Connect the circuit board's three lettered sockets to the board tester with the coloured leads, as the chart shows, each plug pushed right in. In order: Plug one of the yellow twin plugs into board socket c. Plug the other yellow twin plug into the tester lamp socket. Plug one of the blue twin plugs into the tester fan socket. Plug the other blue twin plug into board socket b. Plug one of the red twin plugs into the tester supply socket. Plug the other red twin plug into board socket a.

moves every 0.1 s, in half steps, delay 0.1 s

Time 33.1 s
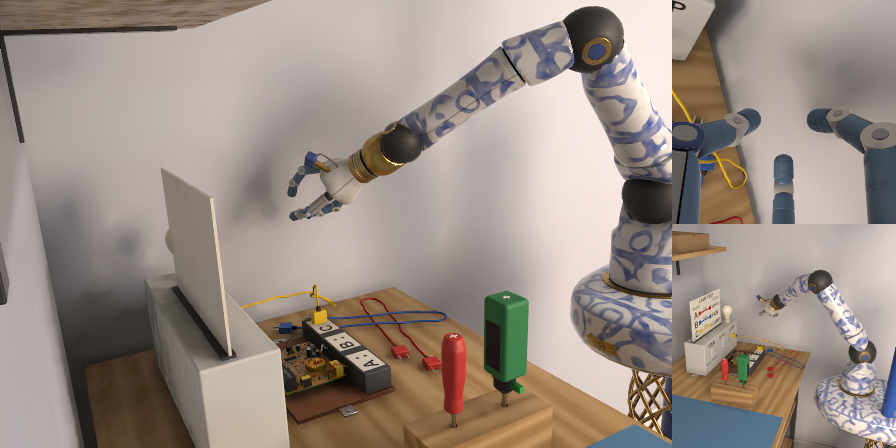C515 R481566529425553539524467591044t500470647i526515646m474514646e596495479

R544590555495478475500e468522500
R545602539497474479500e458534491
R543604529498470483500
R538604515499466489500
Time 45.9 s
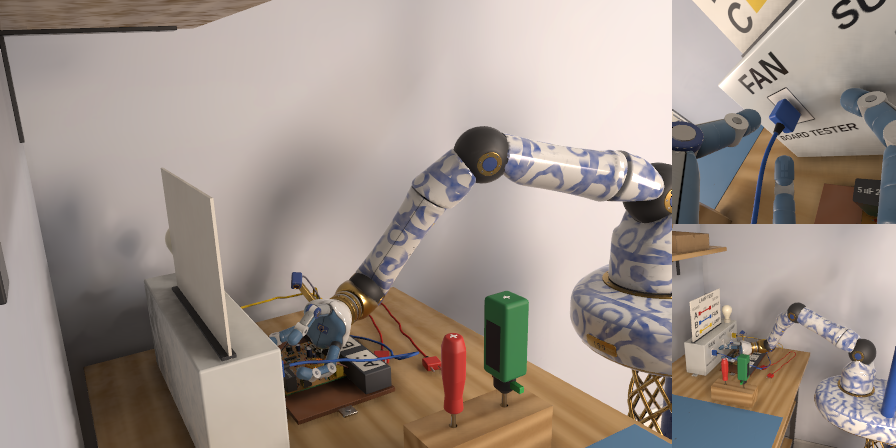C515 R479602451451503413474595519066t500470646i555529649m474516646e560538494

R509472545499510494500i498501498
R487472535499522487500i494499498
R471468523498530480500i490496500
R462468519496536477500i489494500
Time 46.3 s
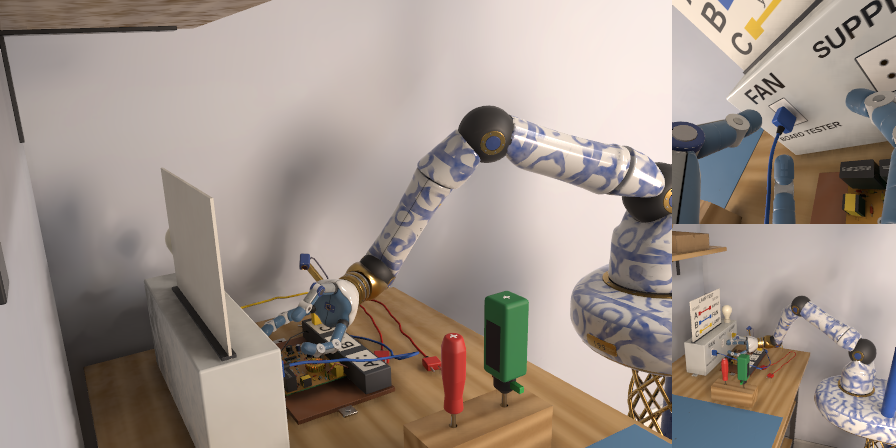C515 R478596460440507420484597521063t500471646i552530646m474515646e564527497

R458470519495538475500i489494500
R457470521497538474500i490494500
R460470527497538474500i490494500
R463472532499538473500i490494500
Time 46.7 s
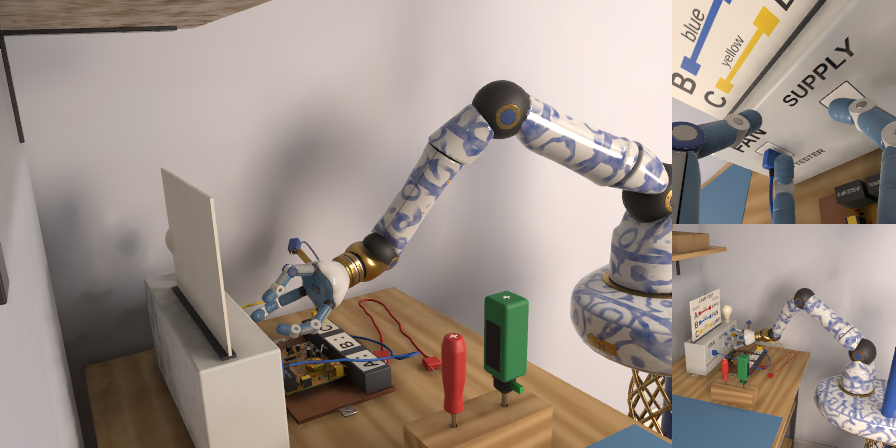C515 R468590465423518438508598519053t500471646i539523647m474515646e569518495

R465474540499538473500i490494500
R467476548499538473500i490494500
R471478555499538473500t500502499i498499499m503498499
R474480560501538472500t500508498i493496498m511494497
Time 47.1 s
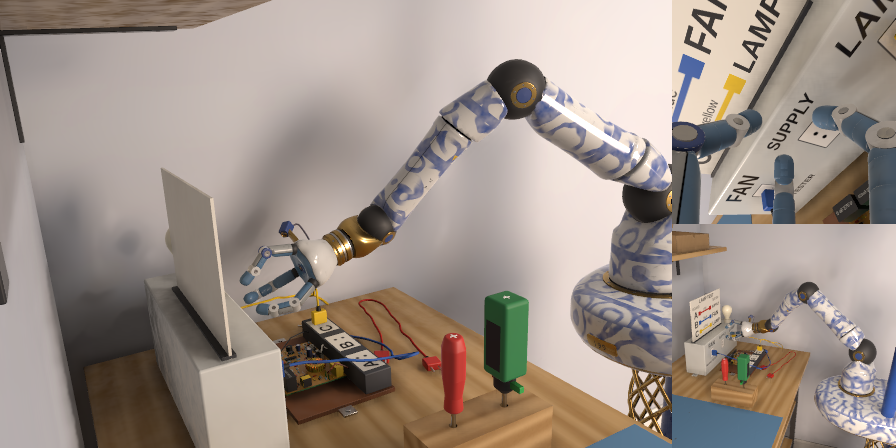C515 R461586475415533460531594512044t500471646i529516646m475515646e574511494

R478482564502536474500t500500501i496498500m500500501
R484488570503536473500t500501500i494497499m502499499
R488494577503536473500t500495501i499500501m495503502
R494500581503536473500
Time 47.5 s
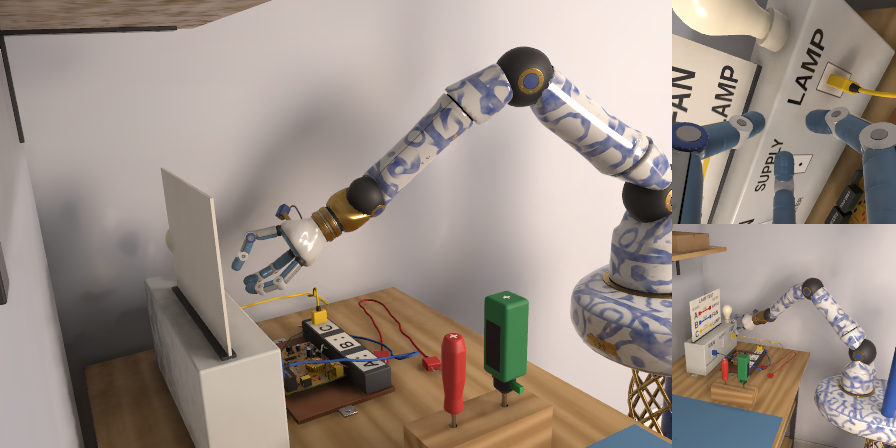C515 R457584490415550482550586503037t500473646i524514646m478513645e577507498

R502508581504536475500
R508512580504536475500
R515522576502534471500
R523530574501532470500
